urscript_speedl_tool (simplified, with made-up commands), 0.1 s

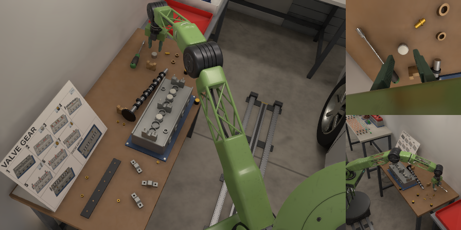R 23 1143 1265, 0 100 0, 93 0 -37, 47. Base. Camera 1205, 9 81 58, 99 -11 0

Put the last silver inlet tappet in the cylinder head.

speedl(in_tool([0.006, -0.009, 0.059, 0.00, 0.00, 0.00]), a=5)
rq_move(139)
set_base([0.000, 0.000, 0.00])
